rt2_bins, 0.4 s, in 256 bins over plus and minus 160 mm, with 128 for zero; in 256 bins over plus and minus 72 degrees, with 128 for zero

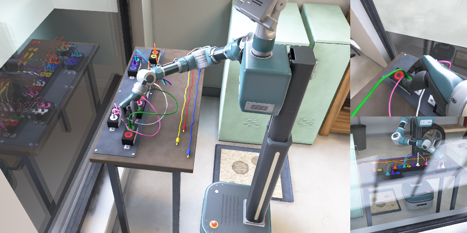R 571 44 76, -25 63 -74, 94 34 -3, 1, tips 15 36 124, 16 59 125, 7 45 62, -10 43 56, -22 42 51. Base. Camera 196 1061 1120, 12 -72 -69, -99 -16 0

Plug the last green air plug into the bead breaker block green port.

0 128 128 124 128 128 128 255 130 135 124 130 121 124 128 128 128 128 128 128 128 128 128 128 128 128
